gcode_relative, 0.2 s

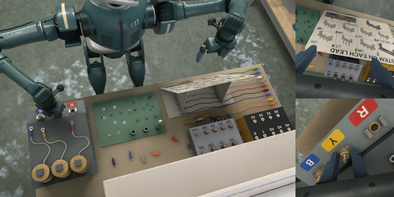R 335 -358 897, 0 0 -100, 50 87 0, 25. L 330 349 1182, 0 0 -100, 0 100 0, 110. Base. Camera 763 -142 1987, -35 20 -92, 25 96 11

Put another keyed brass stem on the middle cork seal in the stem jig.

T1 G91 G1 X0.0 Y0.0 Z7.1 A0.0 B0.0 C0.0 S31.4
